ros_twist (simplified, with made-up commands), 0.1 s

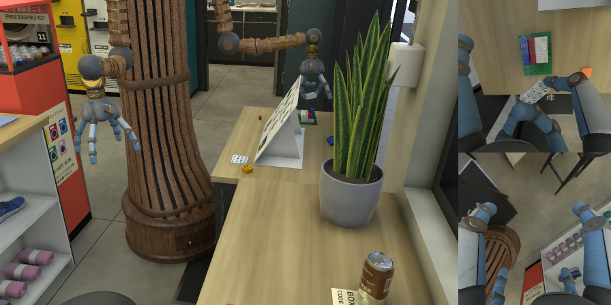R 444 -500 898, 12 0 -99, -70 -71 -8, 195, tips 0 -110 179, 109 0 179, 0 109 179, -109 0 179. L 445 590 879, 6 0 -100, -14 -99 0, 60, tips 0 39 179, 140 0 161, 0 -40 179, 26 0 113. Base. Camera 1656 -921 1487, -70 56 -45, 63 78 0

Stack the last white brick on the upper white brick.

right_twist: {linear: {x: 0.000, y: 0.000, z: 0.000}, angular: {x: 0.00, y: 0.00, z: 0.00}}
right_gripper: {position: 0.195}
right_thumb: {thumb_x: 0.000, thumb_y: 0.000, thumb_z: 0.000}
right_index: {index_x: 0.000, index_y: 0.000, index_z: 0.000}
right_middle: {middle_x: 0.000, middle_y: 0.000, middle_z: 0.000}
right_ring: {ring_x: 0.000, ring_y: 0.000, ring_z: 0.000}
left_twist: {linear: {x: -0.136, y: -0.094, z: -0.004}, angular: {x: -0.03, y: 0.01, z: 0.70}}
left_gripper: {position: 0.045}
left_thumb: {thumb_x: 0.000, thumb_y: 0.000, thumb_z: 0.000}
left_index: {index_x: 0.000, index_y: 0.000, index_z: 0.000}
left_middle: {middle_x: 0.000, middle_y: 0.000, middle_z: 0.000}
left_ring: {ring_x: 0.000, ring_y: 0.000, ring_z: 0.000}
cmd_vel: {linear: {x: 0.000, y: 0.000}, angular: {z: 0.00}}
